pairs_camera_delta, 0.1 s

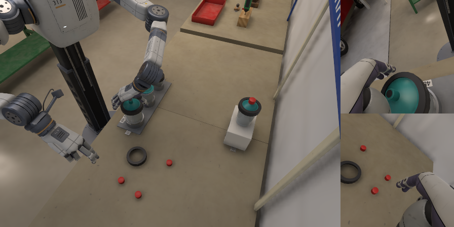R -305 132 714, 0 63 78, 92 31 -25, 96, tips 15 -10 124, 24 104 125, 6 105 126, -9 40 66, -21 39 59. L -174 -40 930, 1 62 78, 100 4 -5, 96, tips 16 22 118, 21 -111 122, 3 -114 122, -13 -111 119, -27 -107 100. Base. Camera 1731, -1 -63 -78

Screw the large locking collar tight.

R: position x=+0 y=+0 z=+0 thumb thumb_x=+0 thumb_y=+0 thumb_z=+0 index index_x=+0 index_y=+1 index_z=+0 middle middle_x=+0 middle_y=+0 middle_z=+0 ring ring_x=+0 ring_y=+0 ring_z=+0 little little_x=+0 little_y=+0 little_z=+0 | L: position x=+1 y=+0 z=+0 rotation rx=-0.6 ry=-15.3 rz=-19.1 thumb thumb_x=+0 thumb_y=-2 thumb_z=+1 index index_x=+0 index_y=-3 index_z=-3 middle middle_x=+1 middle_y=-1 middle_z=-1 ring ring_x=+0 ring_y=-4 ring_z=-2 little little_x=-1 little_y=-4 little_z=-3 | base forward=+0 left=+0 turn_left=+0.0
